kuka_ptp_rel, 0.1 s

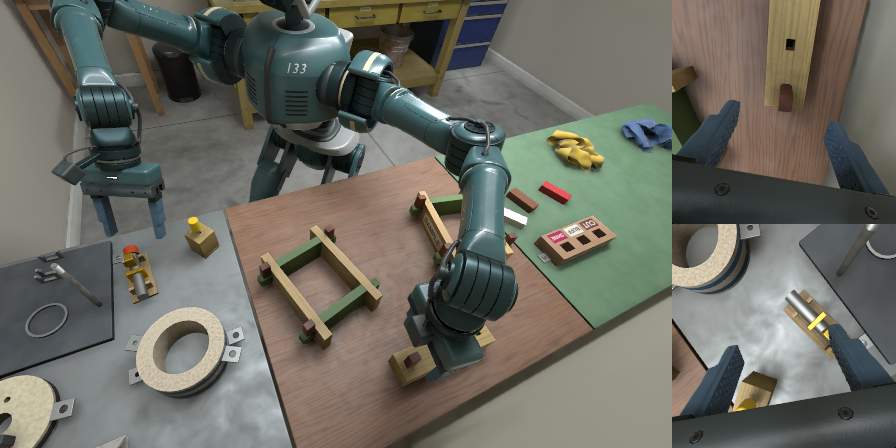R joints 122 14 -119 82 -69 57 36, 571 -16 153, 37 18 -91, 42 -91 -1, 76. L joints 112 56 -110 53 -80 96 126, 523 519 129, 0 0 -100, 76 65 0, 76. Torso joints 265. Base. Camera 747 428 634, -59 -21 -78, -43 90 8

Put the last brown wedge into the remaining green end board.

L: PTP_REL {A1 -0.04, A2 0.03, A3 0.00, A4 -0.06, A5 -0.01, A6 -0.03, A7 -0.09}
